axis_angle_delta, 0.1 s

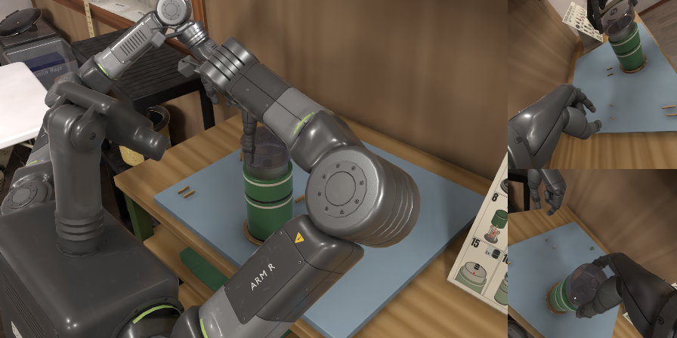R 437 2 232, 0 2 -100, 97 24 1, 89, tips 15 -5 125, 24 100 126, 6 98 126, -10 43 56, -22 42 51. L 537 256 186, 0 0 -100, -38 93 0, 9, tips 15 -30 124, 15 -64 126, 6 -43 74, -10 -40 66, -21 -39 59. Base. Camera -84 -587 745, 52 62 -59, 74 -67 -6

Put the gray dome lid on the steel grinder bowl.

right position: 0.0 -0.1 -0.2; gripper: 7.4; thumb: 0.0 2.0 0.2; index: -0.1 -0.9 0.2; middle: 0.0 -1.5 0.0; ring: 0.0 -0.1 0.1; little: 0.0 0.0 0.0
left position: 0.0 0.0 0.0; gripper: 0.9; thumb: 0.1 0.0 0.0; index: 0.0 0.0 0.0; middle: 0.0 0.0 0.0; ring: 0.0 0.0 0.0; little: 0.0 0.0 0.0
base: 0.0 0.0 0.0
